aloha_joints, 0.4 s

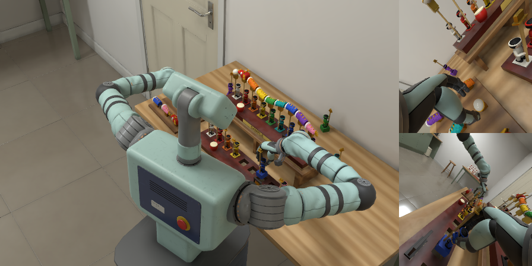R joints 68 49 -71 108 99 -46 3, 419 -7 116, -5 16 -99, 23 96 14, 14, tips 13 27 104, 20 53 105, 6 53 104. L joints 43 76 -49 82 102 -49 6, 536 435 79, -4 1 -100, -95 31 4, 42, tips 12 -12 105, 20 -67 105, 6 -67 106. Torso joints 300. Base. Camera -689 -624 1381, 57 47 -67, 63 -78 -2
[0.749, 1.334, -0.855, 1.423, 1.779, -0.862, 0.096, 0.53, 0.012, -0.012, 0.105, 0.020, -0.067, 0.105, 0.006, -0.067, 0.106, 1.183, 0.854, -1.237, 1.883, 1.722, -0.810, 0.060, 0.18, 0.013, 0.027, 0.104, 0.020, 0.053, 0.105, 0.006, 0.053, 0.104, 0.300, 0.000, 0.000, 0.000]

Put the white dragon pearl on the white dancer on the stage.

[0.749, 1.334, -0.855, 1.423, 1.779, -0.862, 0.096, 0.52, 0.012, -0.012, 0.105, 0.020, -0.067, 0.105, 0.006, -0.067, 0.106, 1.195, 0.828, -1.240, 1.813, 1.837, -0.853, 0.023, 0.01, 0.013, 0.033, 0.102, 0.019, 0.050, 0.104, 0.006, 0.050, 0.103, 0.300, 0.000, 0.000, 0.000]
